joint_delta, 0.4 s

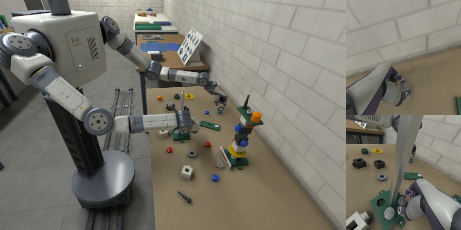R joints 49 1 -53 50 75 -60 -28, 573 103 47, -32 20 -93, 50 87 2, 10, tips 14 30 124, 15 64 126, 7 46 62, -10 43 55, -22 42 51. L joints 34 26 -10 57 21 -48 42, 712 412 41, 24 -29 -93, -78 -63 0, 9, tips 15 -30 124, 15 -62 125, 6 -44 67, -9 -40 60, -21 -40 54. Torso joints 717. Base. Camera 758 -593 669, -28 76 -59, 93 37 3

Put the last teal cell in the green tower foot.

R505498504487505497489509t500492500i500508500m500499503r500499502l500499501 L415498517696426388610491t502478493i504521492m500500496r500499497l499499497 B500500500
